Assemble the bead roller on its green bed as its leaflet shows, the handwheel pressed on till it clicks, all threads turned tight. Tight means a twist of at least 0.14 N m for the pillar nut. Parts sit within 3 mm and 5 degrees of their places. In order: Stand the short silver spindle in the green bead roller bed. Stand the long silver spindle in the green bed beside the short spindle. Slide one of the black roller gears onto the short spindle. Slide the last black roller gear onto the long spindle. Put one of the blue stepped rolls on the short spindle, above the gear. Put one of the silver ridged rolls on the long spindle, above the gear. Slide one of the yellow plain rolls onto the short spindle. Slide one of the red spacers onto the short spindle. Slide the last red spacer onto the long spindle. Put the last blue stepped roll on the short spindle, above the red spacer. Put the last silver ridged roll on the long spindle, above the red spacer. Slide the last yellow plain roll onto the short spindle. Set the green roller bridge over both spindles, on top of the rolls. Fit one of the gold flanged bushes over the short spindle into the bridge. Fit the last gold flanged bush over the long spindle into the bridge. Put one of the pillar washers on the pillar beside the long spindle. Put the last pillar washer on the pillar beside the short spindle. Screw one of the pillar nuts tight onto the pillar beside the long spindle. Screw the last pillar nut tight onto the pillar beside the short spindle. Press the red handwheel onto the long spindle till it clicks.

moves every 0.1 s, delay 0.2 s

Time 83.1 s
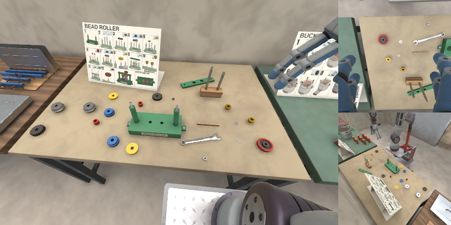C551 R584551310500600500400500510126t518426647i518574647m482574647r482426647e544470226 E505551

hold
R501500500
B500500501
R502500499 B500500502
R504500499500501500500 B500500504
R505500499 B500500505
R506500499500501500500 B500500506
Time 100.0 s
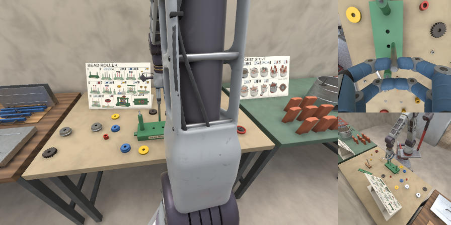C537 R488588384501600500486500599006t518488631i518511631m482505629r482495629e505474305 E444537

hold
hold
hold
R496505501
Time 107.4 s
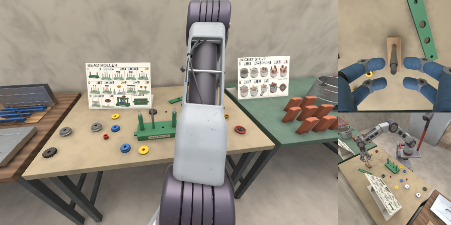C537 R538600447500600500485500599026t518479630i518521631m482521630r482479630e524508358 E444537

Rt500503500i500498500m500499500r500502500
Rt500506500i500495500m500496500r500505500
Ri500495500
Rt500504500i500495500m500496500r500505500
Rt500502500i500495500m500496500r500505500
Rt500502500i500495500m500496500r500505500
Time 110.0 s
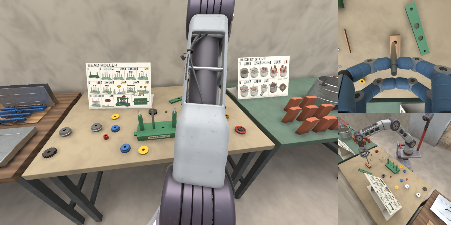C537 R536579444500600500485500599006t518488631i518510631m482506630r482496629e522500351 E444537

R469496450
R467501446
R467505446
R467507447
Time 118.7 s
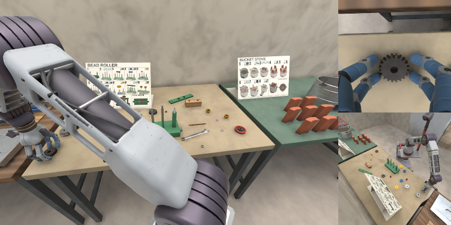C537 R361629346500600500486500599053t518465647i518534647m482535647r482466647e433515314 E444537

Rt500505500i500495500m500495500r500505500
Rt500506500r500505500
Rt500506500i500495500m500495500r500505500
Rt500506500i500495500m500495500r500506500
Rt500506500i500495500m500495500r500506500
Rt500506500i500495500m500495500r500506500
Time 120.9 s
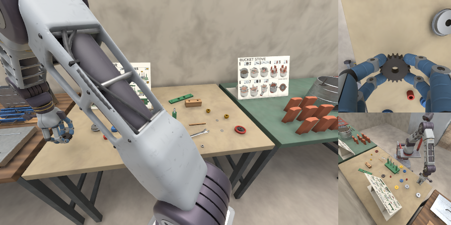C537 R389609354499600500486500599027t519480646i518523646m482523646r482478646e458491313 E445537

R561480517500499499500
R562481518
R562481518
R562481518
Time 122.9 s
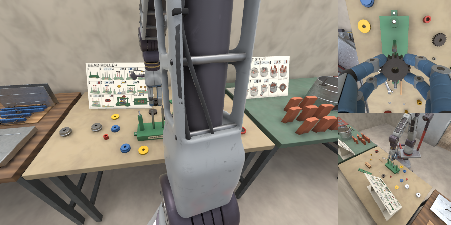C537 R483582381500600500486500599027t519480646i518523646m482523646r482478646e505473301 E444537

R490515498
R488520497
R490519498i501469486m501469486r501531486
R495516499
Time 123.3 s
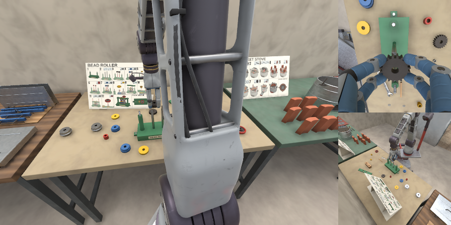C537 R480587380500600500486500599027t519480646i518523646m482523646r482478646e503474304 E444537

R498515500
R500519500
R500526500i501469486m501468486r501531486
R501532500i501469486m501468486r501531486
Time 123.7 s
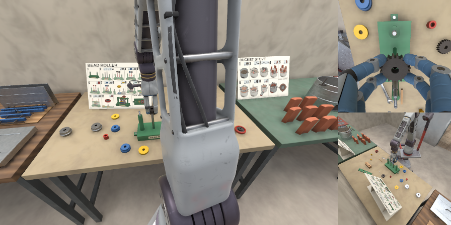C537 R478594380500600500486500599027t519480646i518523646m482523646r482478646e502475308 E444537

R500535500i501469486m501468486r501531486
R500536500i501469486m501468486r501532486
R500531500i501469486m501468486r501531486
R500523500i501469486m501468486r501532486
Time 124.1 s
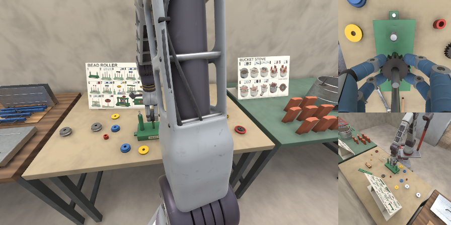C537 R478608380500600500486500599027t519479646i518523646m482523646r482478646e499479318 E444537

R500514500i501469486m501469486r501531486
Ri501469486m501468486r501531486
Ri501469486m501468486r501531486
Ri501469486m501468486r501532486
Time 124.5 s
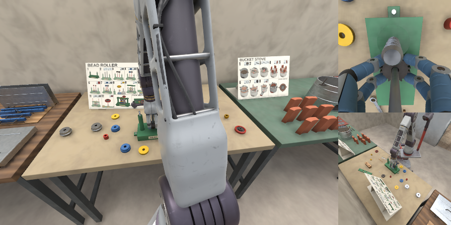C537 R478617380500600500486500599027t519480646i518523646m482523646r482478646e497481323 E444537

Ri501469486m501468486r501532486
R500500500t500511496i501483494m501483494r501517494
Rt500499500i500499500m500499500r500501500
R500499500i500501500m500501500r500499500
hold
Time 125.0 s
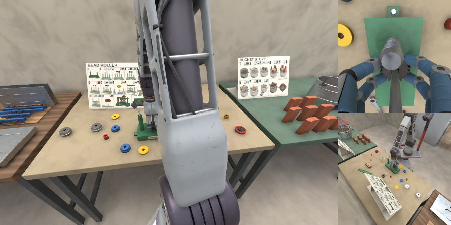C537 R478617380500600500486500599029t519478646i518523646m482524646r482477646e497481323 E444537

Rt500500499
Ri500500499m500500499r500500499
Rt500495500i500504500m500504500r500496500
Rt499490500i500509500m500508500r500491500
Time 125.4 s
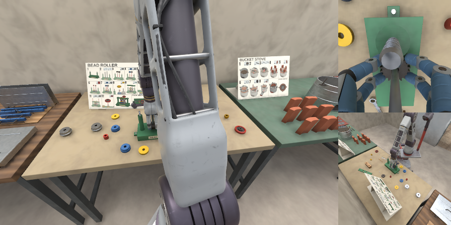C537 R478617380500600500486500599032t519477646i518525646m482526646r482476646e497481322 E444537

Rt500489501i500509501m500509501r500490501
Rm500506500
Ri500503500
Rt500499500
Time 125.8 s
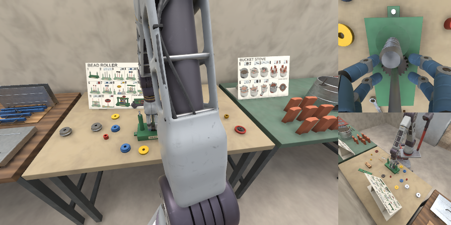C537 R478617380500600500486500599051t519466647i518533647m482534647r482467647e497481322 E444537

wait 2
R500496500
R500489500
R500476501
R500462502
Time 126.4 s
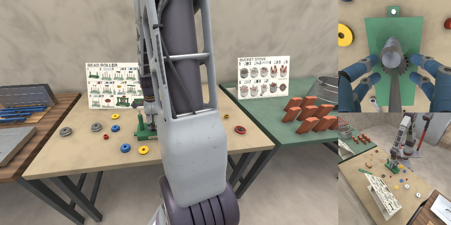C537 R478616380500600500486500599053t519465647i518534646m482535646r482466647e497480321 E444537

R500451507500499500500
R498447515500498500500
R496456526500497500500
R495475536500496500500
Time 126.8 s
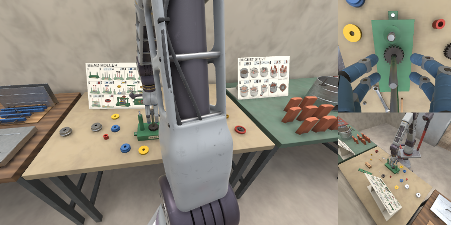C537 R478599382500600500485500599053t519465647i518534646m482535646r482466647e501476311 E444537

R494500546500495500500
R493521552500494500500
R492536553500494500500
R493544550500495500500
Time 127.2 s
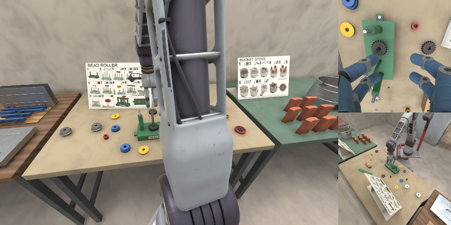C537 R476591398500600500479500598053t519465647i518534646m482535646r482466647e498481323 E444537

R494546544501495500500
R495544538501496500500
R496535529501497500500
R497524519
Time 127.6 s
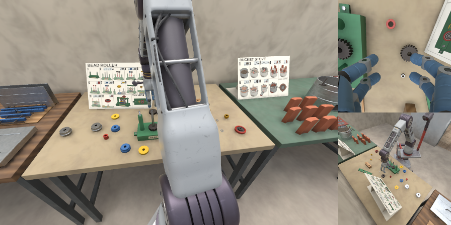C537 R473609418500600500471500596053t519465647i518534646m482535646r482466647e494496344 E444537

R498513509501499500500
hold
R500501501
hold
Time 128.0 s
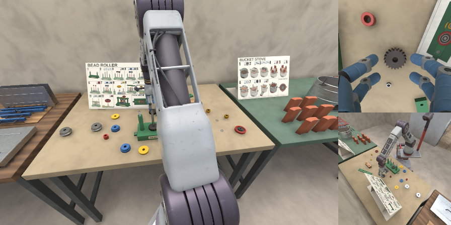C537 R472618425500600500469500595053t519465647i518534646m482535646r482466647e492501350 E444537

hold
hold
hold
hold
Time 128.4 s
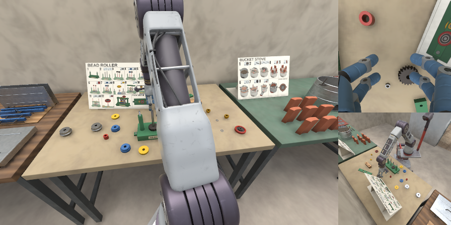C537 R472618425500600500469500595053t519465647i518534646m482535646r482466647e492501350 E444537

R500494500
R501488501
R504477505
R508471511
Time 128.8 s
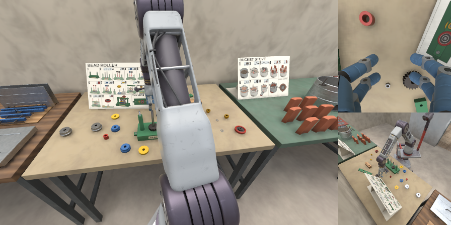C537 R472617425500600500469500595053t519465647i518534646m482535646r482466647e493500349 E444537

R515471520
R520479527
R521496528
R519512525
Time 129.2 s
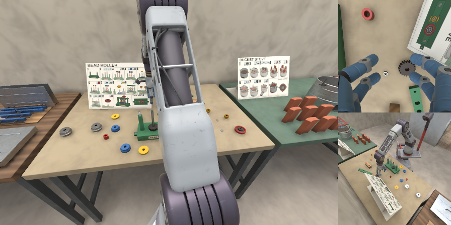C537 R477606432500600501469499595053t519465647i518534646m482535646r482466647e496500350 E444537

R513527519
R508532512500500500500
R503527506
R502517502
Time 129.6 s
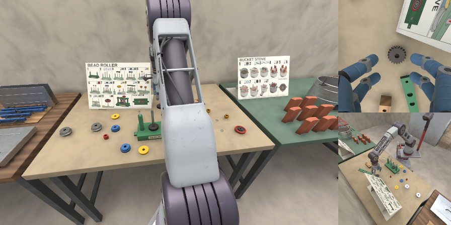C537 R484612441500600500469500595053t519465647i518534646m482535646r482466647e498508358 E444537

R501508500
hold
hold
hold
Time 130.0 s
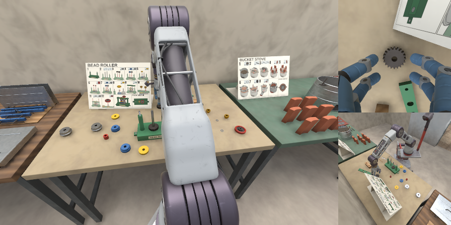C537 R484618442500600500469500595053t519465647i518534646m482535646r482466647e498510360 E444537

R499507500
R499514500
R500520500
R500519500
R500518500
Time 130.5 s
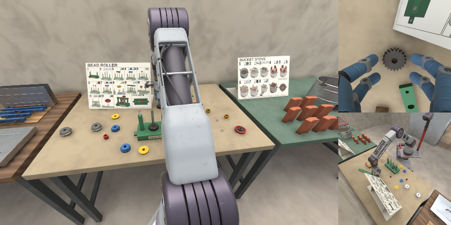C537 R484622442500600500469500595053t519465647i518534646m482535646r482466647e498512361 E444537

R500514500
R500508500
hold
hold
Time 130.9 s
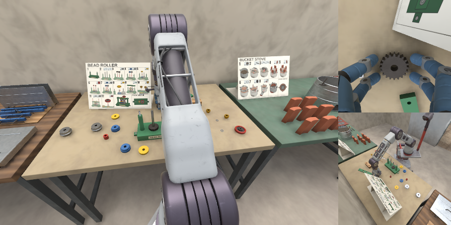C537 R484629442500600500469500595053t519465647i518534646m482535646r482466647e497515363 E444537

Rt500502500i500498500m500499500r500502500
Rt500505500i500495500m500495500r500505500
hold
Rt500505500i500495500m500495500r500505500
R500501500t500505500i500495500m500495500r500505500
Rt500505500i500495500m500495500r500506500
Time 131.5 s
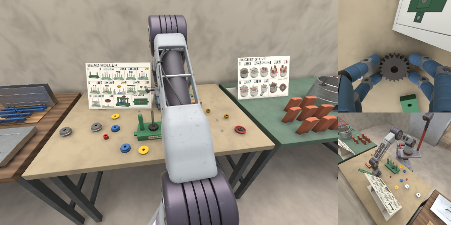C537 R484629442500600500469500595045t519470647i518530647m482531646r482469647e497515363 E444537

Rt500505500i500495500m500495500r500506500
Rt500505500i500495500m500495500r500506500
Rt500505500i500495500m500495500r500501500
R500500500t500504499i500495499m500495499r500506498
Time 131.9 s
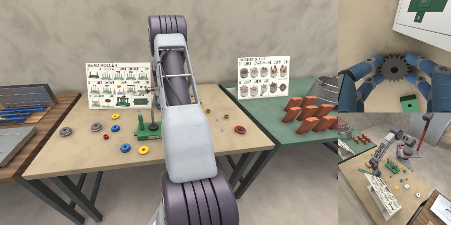C537 R484629442500600500469500595034t519475647i518525647m482526646r482475647e497515363 E444537

Rt500512496i500482494m500483494r500519493
Rt500520492i500471488m500471488r500531487
R500499500t500522490i500467485m500468486r500533485
R500493500
R500485498
R502474490500501500500
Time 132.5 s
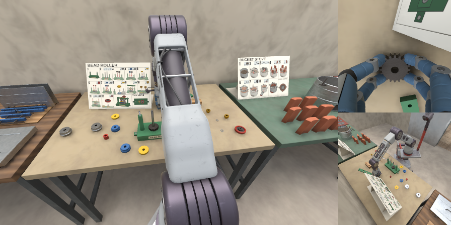C537 R484629442500600500469500595028t519479646i518523646m482523646r482478646e497515363 E444537

R505464479500502500500t499520492
R508457467500503500500
R510456458500504500500
R511456453499504500500
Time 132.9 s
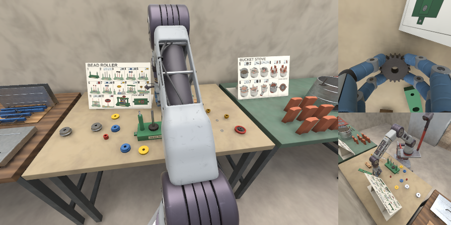C537 R486617436500600500470500596027t520479646i518523646m482523646r482478646e499503354 E444537

R511457450499504500500
R511459448499504500500
R512460447500504500500
R512463447499505500500
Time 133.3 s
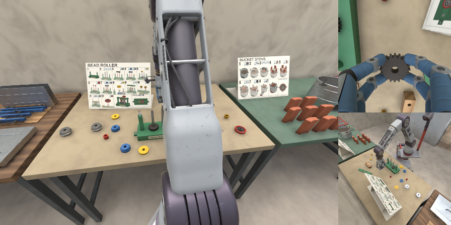C537 R490599416500600500476500597027t520479646i518523646m482523646r482478646e503486333 E444537

R512465447499505500500
R511472451499504499500
R510480458499504499500
R506493471
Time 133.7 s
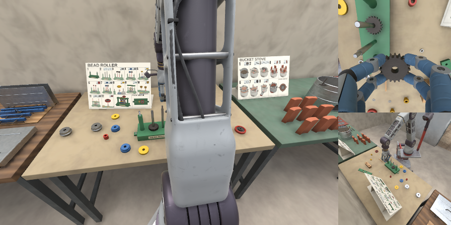C537 R495584394500600501483499598027t520479646i518523646m482523646r482478646e507475309 E445537

R504501484
R501503494
R501501498
hold
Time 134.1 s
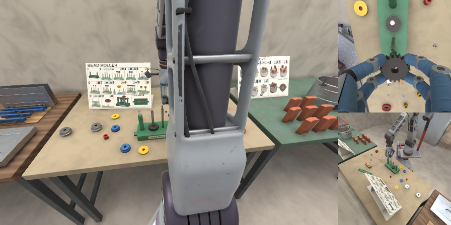C537 R498582383500600500485500599027t520479646i518523646m482523646r482478646e508473301 E444537

hold
R493500500
R486502499
R483505498
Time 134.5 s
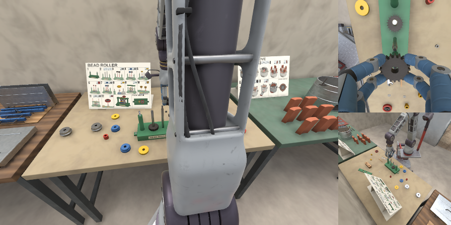C537 R497582383500600500485501599027t520479646i518523646m482523646r482478646e508473301 E444537

R484508498
R490510499i501468485m501469486r501531486
R496510499
R500509500
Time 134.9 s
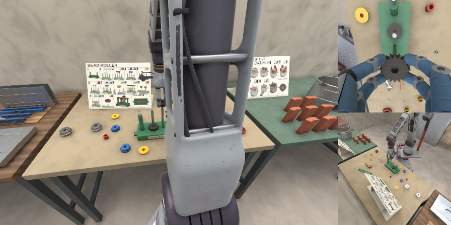C537 R491586382501600499485501599027t520479646i518523646m482523646r482478646e506473303 E445537

R500508500
hold
hold
hold
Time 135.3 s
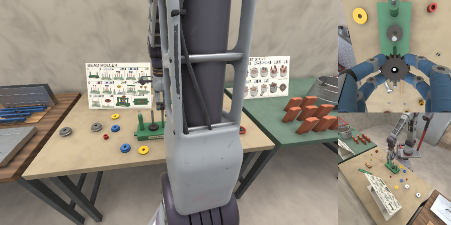C537 R490589382500600499485501599027t520479646i518523646m482523646r482478646e506474305 E444537

R500506500501500501500t498516494i501474489m501475490r501525490
R500515500t498512496i501479492m501480493r501521493
R501525500t499510496i501482493m501483494r501517494
R500537500t500509497i500485495m500486496r500515495
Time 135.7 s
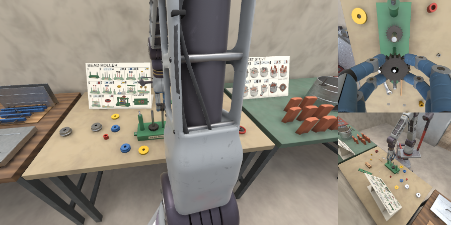C537 R491591382500600501485499599028t519479646i518523646m482523646r482478646e506474305 E444537

R500540500t500509497i500487496m500488496r500514495
R500535500t499508498i500488497m500489497r500513496
R500528500t499507498i500489497m500490497r500512496
R500520500
